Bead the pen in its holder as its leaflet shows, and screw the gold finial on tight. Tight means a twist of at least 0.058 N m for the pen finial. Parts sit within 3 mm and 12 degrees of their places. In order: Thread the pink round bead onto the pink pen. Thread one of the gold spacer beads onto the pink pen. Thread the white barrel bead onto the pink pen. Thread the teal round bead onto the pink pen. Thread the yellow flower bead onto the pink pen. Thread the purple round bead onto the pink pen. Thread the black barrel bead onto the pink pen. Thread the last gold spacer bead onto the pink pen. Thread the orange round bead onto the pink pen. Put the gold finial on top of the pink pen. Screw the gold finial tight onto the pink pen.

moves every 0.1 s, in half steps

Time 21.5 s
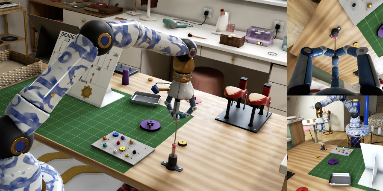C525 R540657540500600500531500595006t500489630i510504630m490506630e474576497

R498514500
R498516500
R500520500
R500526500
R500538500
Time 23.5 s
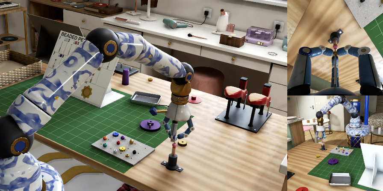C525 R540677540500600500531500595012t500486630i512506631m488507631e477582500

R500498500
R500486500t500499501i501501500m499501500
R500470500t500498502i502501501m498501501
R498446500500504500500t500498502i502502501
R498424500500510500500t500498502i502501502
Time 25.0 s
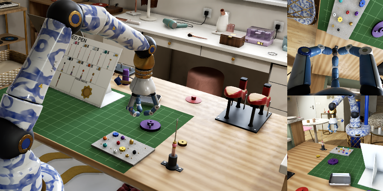C525 R506661549500600500573500569018t500483632i515508632m485509632e453564498

R437580517500528502500
R439584515500528500500
R443586515502526500500
R445586514502526500500
R454588509500526500500
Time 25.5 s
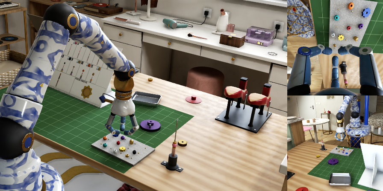C525 R491684553500600500588500548018t500483632i515508632m485509632e448568507

R464584509500522500500
R479566505502514500500
R492544501
R498522500
hold
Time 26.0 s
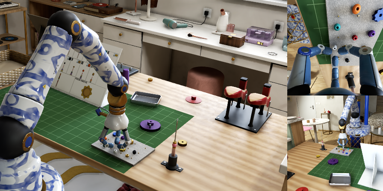C525 R487697554500600500592500540018t500483632i515508632m485509632e449575514

hold
hold
hold
R500510500
R498522500
R498528500
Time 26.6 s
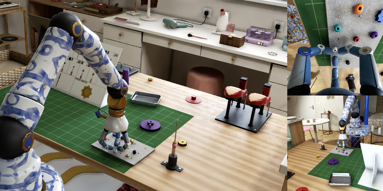C525 R486701554500600500592500540018t500483632i515508632m485509632e449576515

R500528500t500503500i498499500m502499500
R500522500t500505500i496498500m504498500
R500514500t500505500
Rt500504500i496498500m504497500
Rt500500499i499500500m500499500
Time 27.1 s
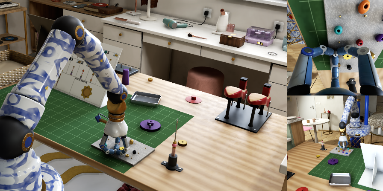C525 R486704554500600500592500540010t500487633i512507633m488507633e451579517

Rt500502498i496498497m504497497
Rt500505496i492495494m508495494
Rt500507495i490494492m510494492
Ri491495493m509495493
hold
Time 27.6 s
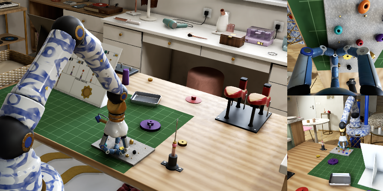C525 R486705554500600500592500540008t500488631i511506631m489506631e451579517

R500492498m509496494
R500480498
R504460499500496500500
R510442498500492500500
R527422494500482500500
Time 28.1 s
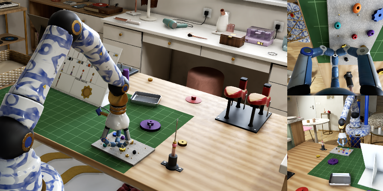C525 R488694553500600501590500545008t500488631i511506631m489506631e449574513

R542410488498470500500
R555406486498466500500
R559406485498464500500
R561408485498464500500
R563410483498466500500
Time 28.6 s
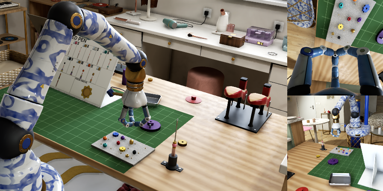C525 R503669549501600500571499571008t500488631i511506631m490506631e452566501

R568416482498466502500
R574422481500464502500
R584436479500464500500
R593452476498464500500
R599474477498464500500
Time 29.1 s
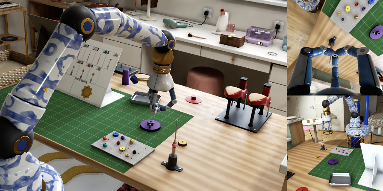C525 R525651544500600500543500590008t500488631i511506631m490506631e462567496

R597494477500468500500
R576504481500478498500
R550506488500490498500
R523504493
R509502497
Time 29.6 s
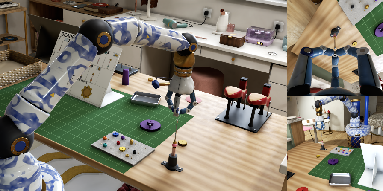C525 R540652540500600500531500595008t500488631i511506631m490506631e473575496

hold
hold
hold
R500512500
R500522500
R500522500
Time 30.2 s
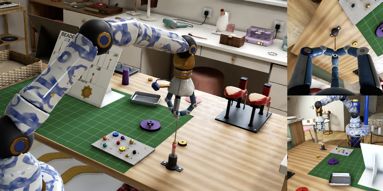C525 R540654540500600500531500595008t500488631i511506631m490506631e473575496

R500516500
R500514500
R500514500
R500520500
R500530500
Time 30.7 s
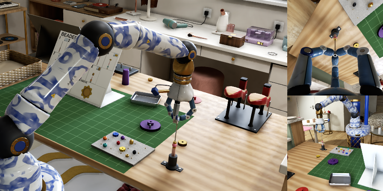C525 R540659540500600500531500595008t500488631i511506631m490506631e474577497

R500540500
R500548500
R500552500
R500552500
R498544500
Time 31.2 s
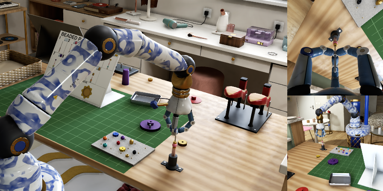C525 R540672540500600500531500595008t500488631i511506631m490506631e476580499

R500532500
R500516500t500506497i492494494m509495493
hold
hold
R500500500
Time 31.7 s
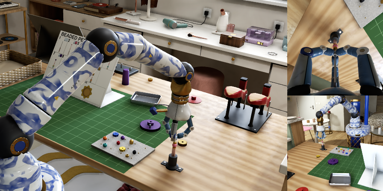C525 R540676540500600500531500595008t500488632i511505631m490506631e477582500

Rt500505498i493496496m507497496
Rt500502499i498499498m502499498
R500502500t500499500i501500500m499500500
Ri501500500m499500500
Rt500498500i501501500m499501500
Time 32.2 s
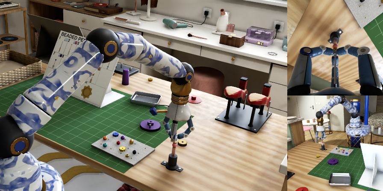C525 R540677540500600500531500595011t500486632i512506632m488507632e477582500

Rt500498499i502501499m498501499
R500496500t500495500i504503500m495503500
R500486500t500495500
R500472500i503503501
R498448500500498500500m498501501
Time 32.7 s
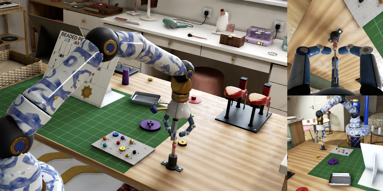C525 R540674540500600500531500595022t500480632i516509632m484509632e477581499

R498424500500496500500
R498408500500488500500
R494404501500482500500
R468420513500480500500
R436444524498480502500
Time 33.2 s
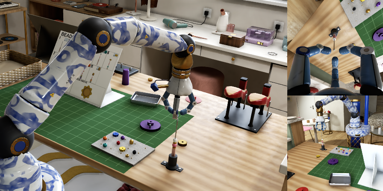C525 R537651541500600501520499598024t500480632i517510632m483510632e471573495

R414474531498480502500
R406500534500480500500
R408524534500480500500
R410540533500480502500
R416552532500480502500
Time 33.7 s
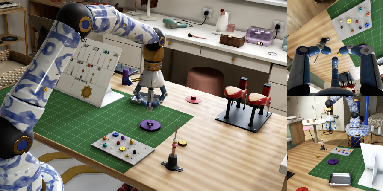C525 R513653550500600500501500600024t500480632i517510632m483510632e459565495

R421560528500480502500
R425564527500478500500
R429570525500478500500
R429570525500480500500e483512530
R429572525500480500500e483516532
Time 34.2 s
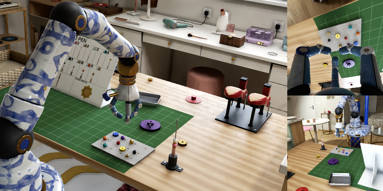C525 R493671557500600500481500598024t500480632i517510632m483510632e454566500

R429572525500480500500e487520532
R434574524502480500500e491524535
R444576520502482500500
R457576514500484500500
R476562508500490500500
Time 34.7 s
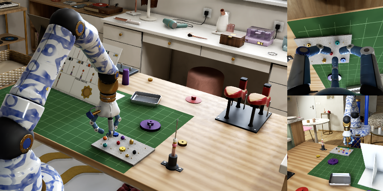C525 R478690563500600500465500594024t500480632i517510632m483510632e452573510

R489542504
R498520502
R500506500
hold
hold
hold
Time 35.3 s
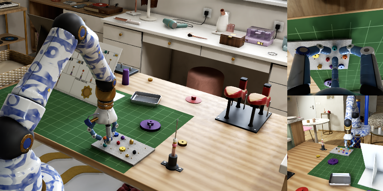C525 R475698564500600500463500593024t500480632i517510632m483510632e452576513

R502510498
R504522499
R502530500
R500530500t500503500i498499500m502499500
R500522500t500505500i496498500m504498500
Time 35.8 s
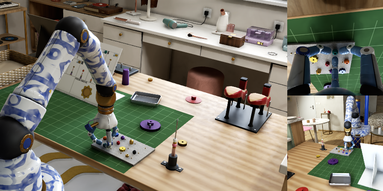C525 R476703563500600500463500593023t500481632i517510632m483510632e454579515

R500512500
Rt500504500i496498500m504498500
Rt500503500i496498500m504498500
Rt500501500i499499500m500500501
Rt500500499i498499498m502499498
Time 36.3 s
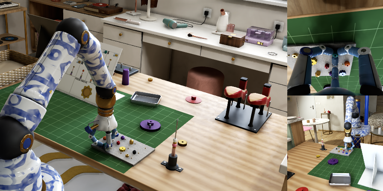C525 R476705564500600500463500593014t500486632i513508633m487508633e454580516

Rt500502498i496497496m505497496
Rt500504497i494496495m507496495
hold
R500492500i494497498
R502482500m505497497
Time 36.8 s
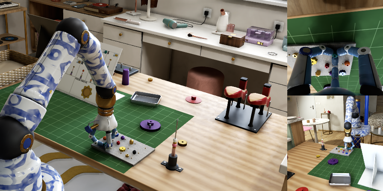C525 R476704564500600500463500593012t500486631i512507632m488507631e454580516

R506464499i495498497
R513444496500502500500
R530428488500510500500
R549418481500520502500
R564416478500526502500
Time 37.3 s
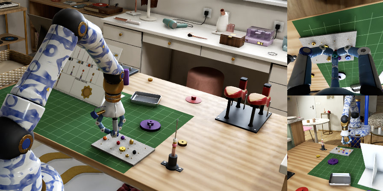C525 R484686561500600500472500596012t500486631i512507631m488507632e454572508

R569420474500528500500
R571422473500526500500
R573422473500526500500
R573424475498526500500
R573426475498526500500
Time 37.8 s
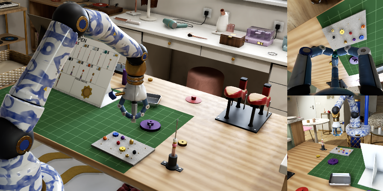C525 R501667554500600500495500600012t500486631i512507631m488507632e456566499

R577430471500526500500
R582438468500526500500
R588452467500526500500
R594466466498526500500
R597482464498526500500
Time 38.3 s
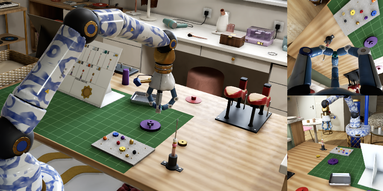C525 R524652546500600500519500598012t500486631i512507631m488507632e464568496

R590496467500526500500
R569504474
R545506483500504498500
R522504491
R507500497
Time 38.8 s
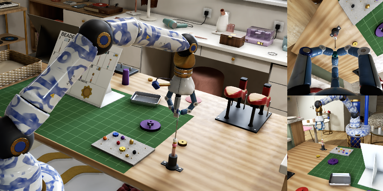C525 R540652540500600500531500595012t500486631i512507631m488507632e473575496

hold
hold
hold
R500512502
R500522502
R500522502
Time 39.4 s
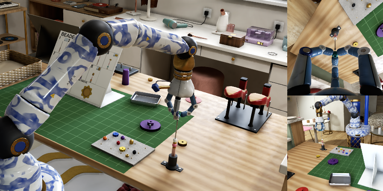C525 R540655540500600500531500595012t500486631i512507631m488507632e473576496

R498516500
R498514500
R500514500
R500520500
R500528500
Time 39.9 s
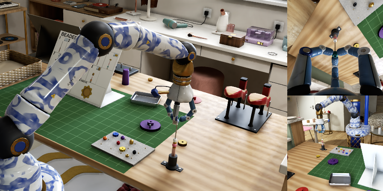C525 R540659540500600500531500595012t500486631i512507631m488507632e474577497

R500540500
R500548500
R500550500
R500550500
R500542500
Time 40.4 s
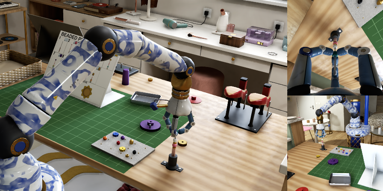C525 R540673540500600500531500595012t500486631i512507631m488507632e476580499

R500532500
R498516500i496497498m505496497
R498504500
R500500500
hold
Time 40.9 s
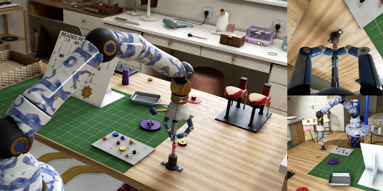C525 R540676540500600500531500595012t500486631i512506632m488506632e477582500

Rt500503498i496498498m504497497
Rt500501499i499499499m501499499
R500500500t500499500i501500500m499500500
Rt500499500i501501500m499501500
Rt500498500i502501500m499501500
R500500500t500498500i502501500m498501500
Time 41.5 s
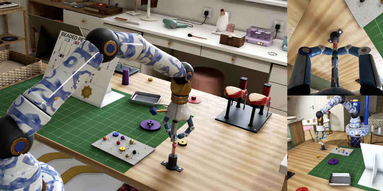C525 R540676540500600500531500595016t500484632i514507632m486507632e477582500

R500498500t500494500i505503500m495503500
R500488500t500494500i506504500m494504500
R500472500500502500500
R500446500500506500500t500498501
R498426500500510500500t500499501
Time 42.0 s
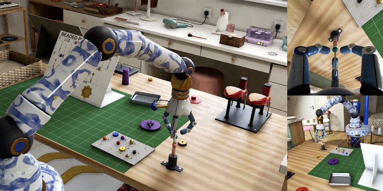C525 R540670540500600500532500595030t500477632i520511632m480511632e476579499

R498410500500518500500
R491404503500528502500
R465420515500532502500
R435446528500530502500
R416476535500530500500
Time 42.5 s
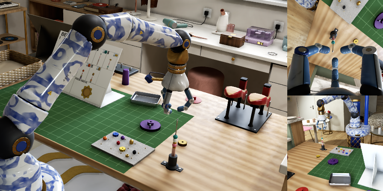C525 R533649543500600500554500584031t500477633i520512632m480511632e467571497

R411504539500532500500
R413532537500532502500
R422554532500530502500
R431570530500530502500
R439578525500532502500
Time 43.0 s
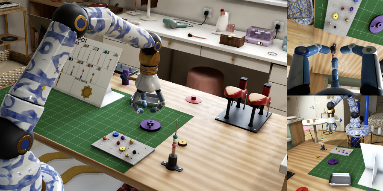C525 R511659552500600500576500565031t500477633i520512632m480511632e455567501

R446584522500532500500e478514535
R450586521502530500500e480520537
R452588521502530500500
R455590517502530500500
R461588514500530500500
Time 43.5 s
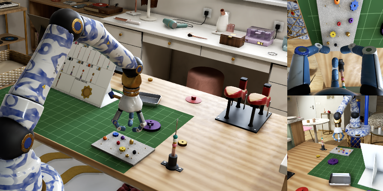C525 R497683558500600500592500540031t500477633i520512632m480511632e451573511

R472584512500526500500
R485566508502516500500
R493542503
R498520500
hold
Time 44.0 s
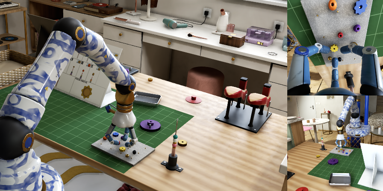C525 R493698560500600500596500527031t500477633i520512632m480511632e451580517

hold
hold
hold
R501506496
R499516494
R499524496
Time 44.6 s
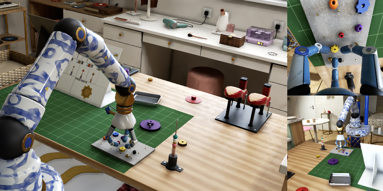C525 R493700559500600500596500528031t500477633i520512632m480511632e452581518

R500526498
R500522498
R500516498t500503500i498499501m502499501
R500510500t500506500i496498501m504498501
Ri496498500m504498500
